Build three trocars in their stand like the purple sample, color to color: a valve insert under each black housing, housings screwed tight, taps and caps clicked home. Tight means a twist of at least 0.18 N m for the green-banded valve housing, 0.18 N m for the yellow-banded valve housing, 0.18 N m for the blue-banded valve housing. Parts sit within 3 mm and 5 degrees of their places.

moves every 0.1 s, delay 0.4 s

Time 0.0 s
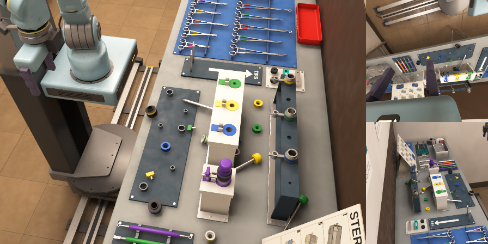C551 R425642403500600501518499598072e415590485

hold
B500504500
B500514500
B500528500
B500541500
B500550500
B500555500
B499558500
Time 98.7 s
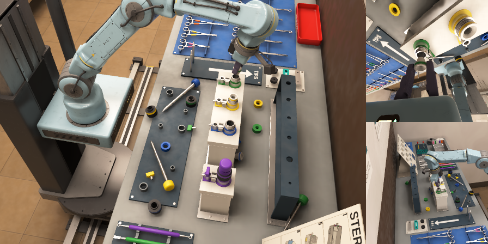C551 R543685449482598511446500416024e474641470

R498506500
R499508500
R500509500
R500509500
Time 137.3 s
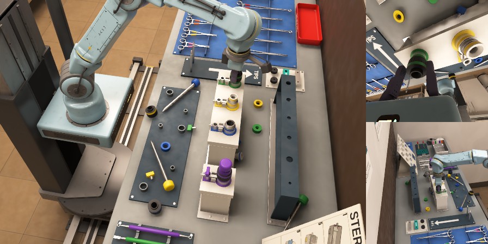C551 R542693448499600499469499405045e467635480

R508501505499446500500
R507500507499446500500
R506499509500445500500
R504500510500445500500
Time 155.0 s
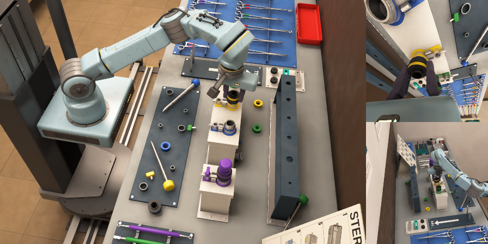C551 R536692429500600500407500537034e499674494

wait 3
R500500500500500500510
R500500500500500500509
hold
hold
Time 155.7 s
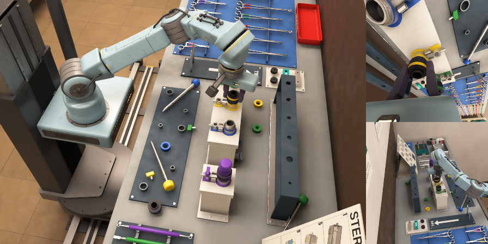C551 R536692430500600500409500542034e499675494

hold
R498500499500492500500
R496500498499480500500
R496500495499466500500
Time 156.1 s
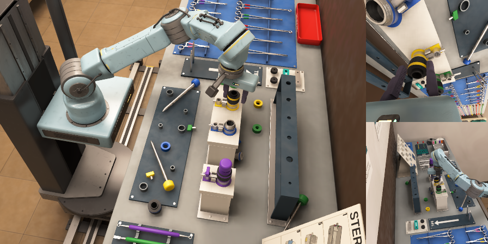C551 R536692430500600500409500542044e499675494

R499500492500453500500
R501500490500447500500
R503500490499445500500
R505500492499446500500
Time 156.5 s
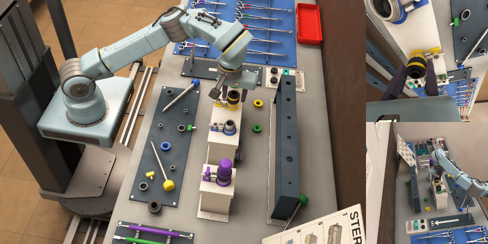C551 R535692429500600499402500521044e498673494

R506499493500446500500
R508499494500445500500
R509500495499445500500
R510500498499446500500
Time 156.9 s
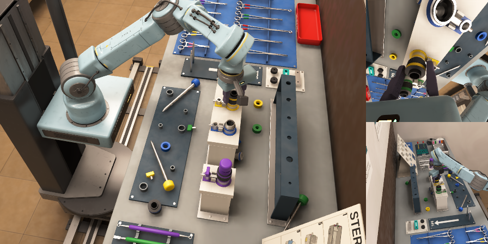C551 R535692425500600500412500453044e493663492

R510500500500445500500e491488485
R510500502500445500500e492490487
R510500504500445500500e491490488
R508499506500445500500e490490489
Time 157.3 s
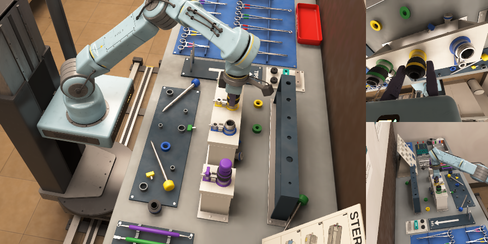C551 R539692423500600500486500401044e487654485

R506500507499444500500e490490490
R505500509499444500500e489491492
R503500510500446500500e490491493
R501500510500446500500
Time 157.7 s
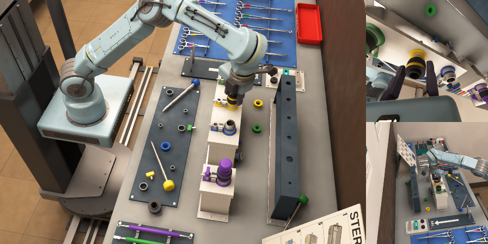C551 R544692424500600500564500423044e483649479

R499500510500445500500
R496500510499445500500
R495500509499446500500
R493499508499444500500
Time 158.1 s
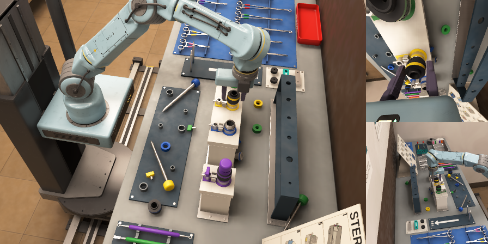C551 R545692428501600501600499497044e478645475

R492500505499445500500
R490500504500445500500
R490500502500445501500
R490500500499445500500
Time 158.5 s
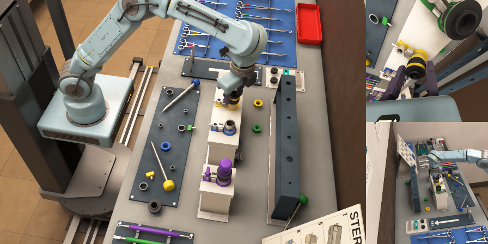C551 R544692432500600501569499572044e472639472

R491500498499447500500e489493494
R491499496499448500500e491495493
R492500494500447500500e491496491
R493500492500448500500e492496489
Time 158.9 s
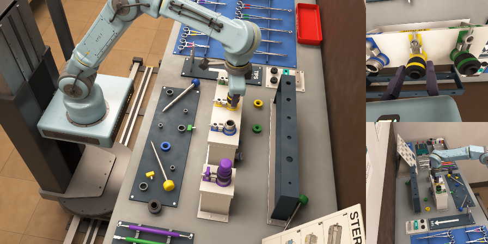C551 R540692433500600500491500600044e466635468

R495500492499449500500
R497500492499450500500
R499500491500450500500
R501500491500452500500
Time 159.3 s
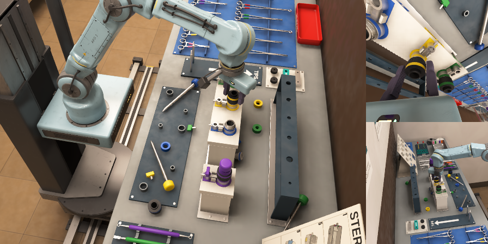C551 R536692431500600500422500563044e461632465

R503500493500460500500
R504500496500470500460
R503500498500485500460
R501500500500496500460
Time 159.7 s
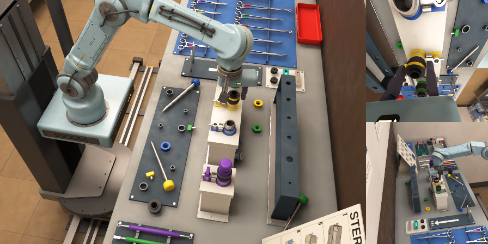C551 R535692428500600500400500493044e459632460

R500500500500500500464
hold
hold
hold
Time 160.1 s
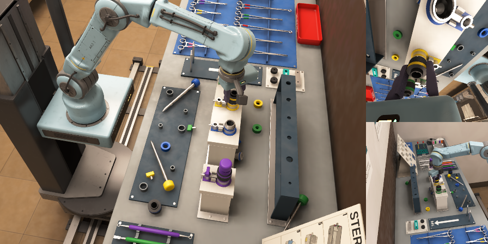C551 R536692426501600500410501457036e459633456

hold
R499501502500512500500
R499501504500525501500
R499501506500537501500
R500502507500546500500
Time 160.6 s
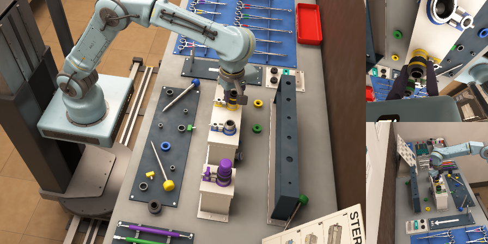C551 R536692426501600500410501457035e459633456

R501502508500550500500
R503501507501551500500
R504502507501551499500
R505502506500552499500e508503514
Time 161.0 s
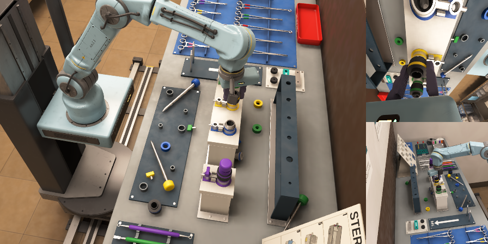C551 R536692427500600500400500490035e460632458

R506502505500552500500
R508502503501553500500
R508502502501554499500
R508502500500555499500
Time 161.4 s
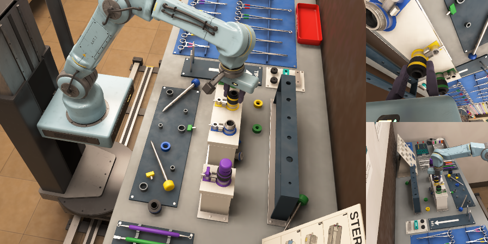C551 R537692431500600500422500562035e461632463

R508502498500556500500
R508502496500556500500
R507502495500557499500e516511511
R506502493500558499500e516511511
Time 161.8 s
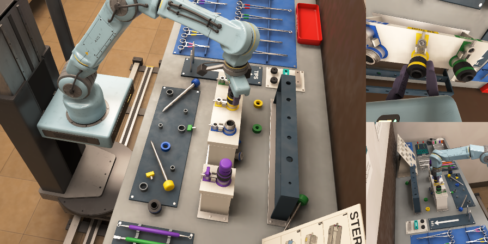C551 R540692432500600500490500599035e465635468

R505502492500557500500e515511508
R503502493500543499500e511508506
R501502495500528499500
R500502497500521499500
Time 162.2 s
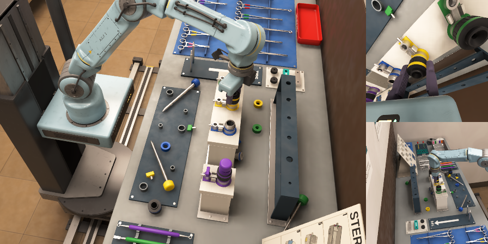C551 R543692431500600499569500573035e471639472

R500502497500519500500
R500502497500519500500
R500502496500521499500
R499502495500534499500
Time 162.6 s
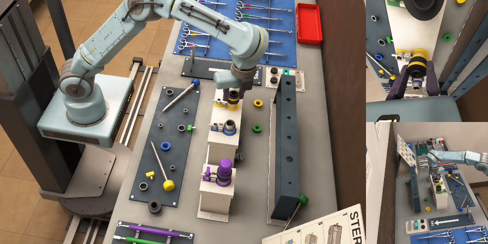C551 R544692429500600499599500515035e476642475

R498502493500549499500
R496502493500556499500
R494502493500558499500e511512513
R493502495500558499500e512513515
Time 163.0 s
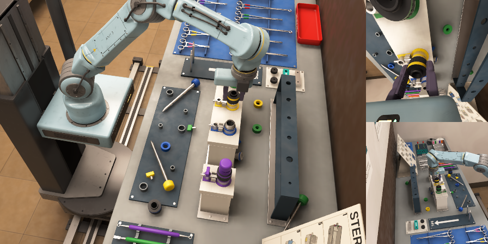C551 R544692428499600499599501485035e478644476

R492502497499558499500e511513516
R492502499499558499500e512515517
R492502500500557499500e513517517
R492502502500558500500
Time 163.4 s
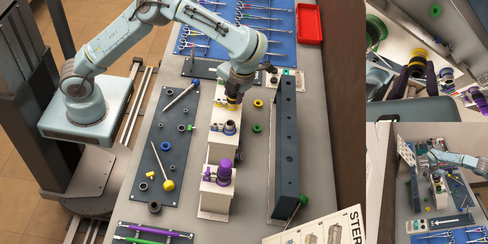C551 R542692425499600500557500418035e482648479

R492502504499558500500
R494502506499559500500
R495502507500559500500
R497501508500558500500
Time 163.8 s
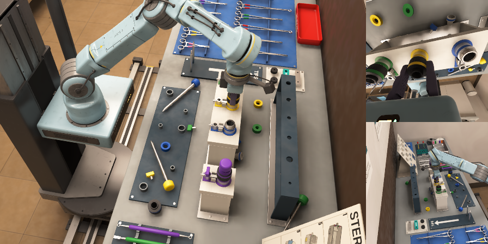C551 R539693424500600500473500404035e487654486

R498501508500557500500
R500501507500545500500
R501501505500533500500
R501501503500518500500
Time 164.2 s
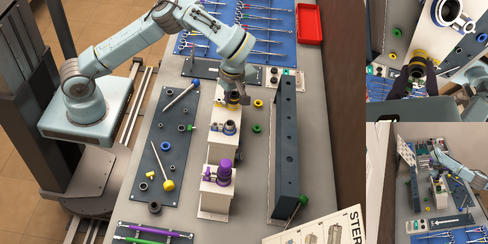C551 R536693426500600500408500460035e493664492

R500501501500506500500
R500501500
hold
R500501500501500500510
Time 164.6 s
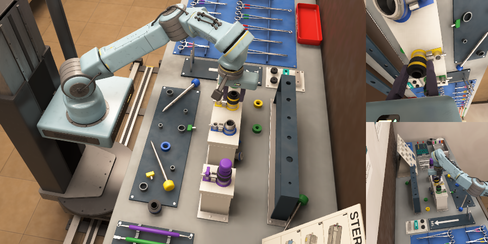C551 R536693429500600499404500528035e498673495

R500501500501500500508
hold
hold
R500500499500499500500
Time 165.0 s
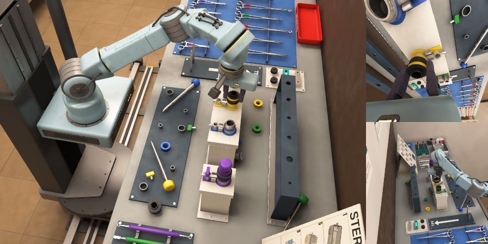C551 R536693430499600499406500534035e498674495

R498500498499489500500
R496499497499477500500
R497499495500463500500
R499499491500451500500
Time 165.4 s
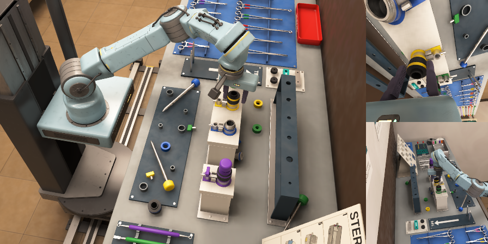C551 R536693430499600500406499534043e498674494

R502499490500446500500
R504500490499445500500e488478488
R507500491499445500500e488481487
R508500494500444500500e487480485
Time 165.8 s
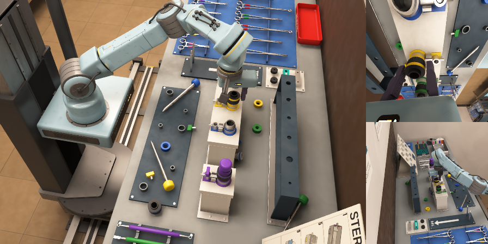C551 R535693428500600500400500491043e496669494

R509499495500444500500
R510500497500445500500
R510500500500445500500
R510499502500445500500
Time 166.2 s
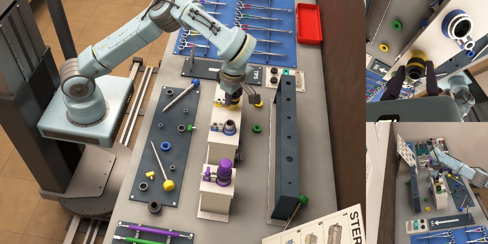C551 R537693424500600499441499419043e490659489

R510500504500445500500
R509500505499444500500e492491490
R507500507499445499500e492492492
R506500509500445500500e491491492
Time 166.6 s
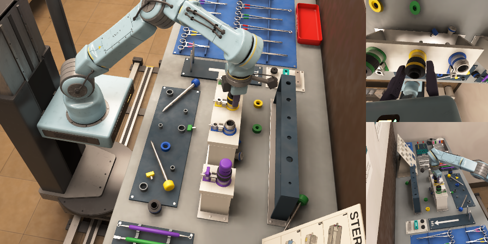C551 R541693423500600500511500401043e485651482

R503500509500445501500e490491492
R501500510500444500500e489490494
R499500510500444500500
R497500510499444500500
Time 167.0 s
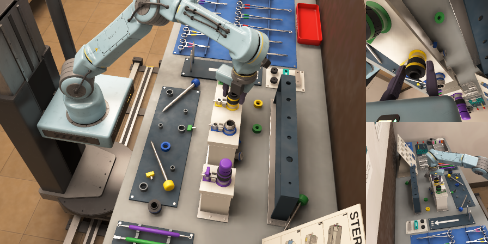C551 R545693426501600500588499452043e481647477

R495500509499445500500
R493500508499445500500
R492500506499445500500
R491500505500445500500
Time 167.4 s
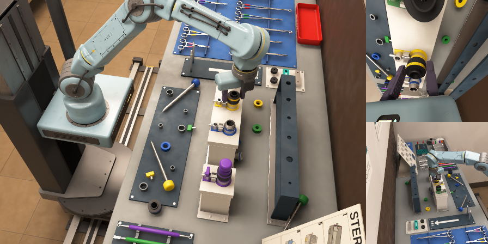C551 R545693430500600501594499535043e476642474

R490500502500444500500
R490500500499446500500
R492499498499455500500
R496499496500467500460
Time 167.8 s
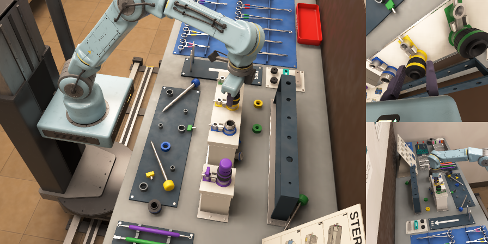C551 R542693433500600500537500593043e469637471

R498500496500483500460
R499500499500494500460
R500500500500499500464
hold
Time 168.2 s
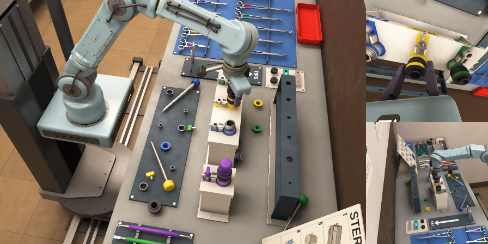C551 R538692433500600500465500594043e464634467

hold
hold
hold
R502501501500512500500
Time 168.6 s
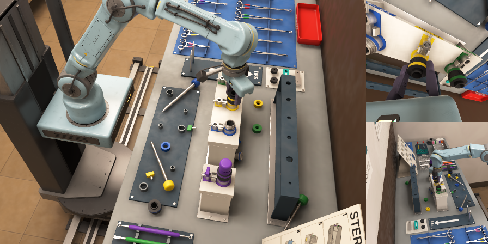C551 R538692432500600500455500589035e463633465

R504501501500525500500
R506501501500538500500e510505511
R508502500500549500500
R509502499500554500500
R508501497500554500500
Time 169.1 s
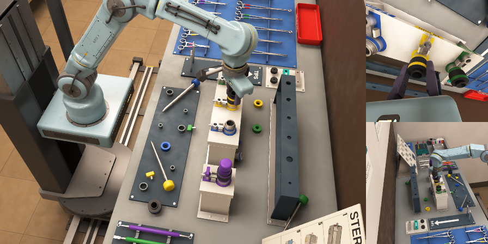C551 R538692432500600500462500593035e463634466

R507501496500553500500
R506501494500554499500
R505501493500554499500
R504502492500554500500
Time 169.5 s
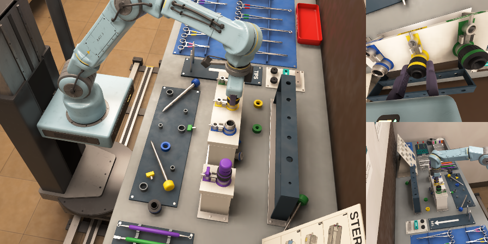C551 R541693432500600500529500596034e468636470

R502502491500554500500e514513509
R501501491500554499500
R499502491500554499500
R497502492500553499500
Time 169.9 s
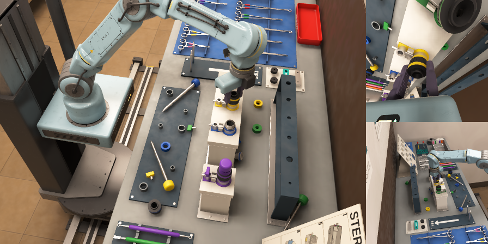C551 R544693430500600500589500545034e473640473

R495502493500553500500
R494502493500554500500
R493501495500555499500e511511515
R492501496499554499500
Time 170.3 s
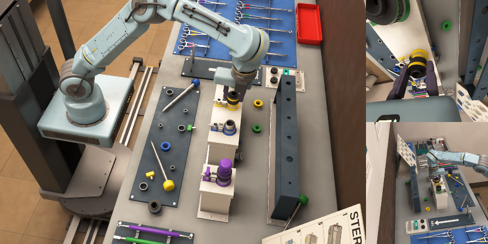C551 R544693427499600500594501465034e479645476

R492502498499553500500
R492502500500553500500
R492501501500554500500
R492501503499553499500
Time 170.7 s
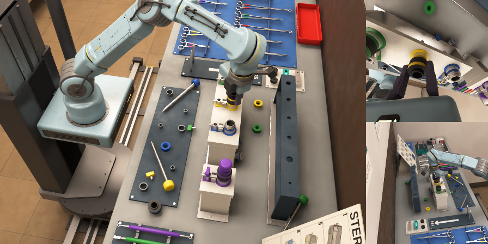C551 R542693424499600501538501408034e483649480

R494501504499547500500
R495501504500540500500
R497501503500532500500e511518508
R498501503499524500500
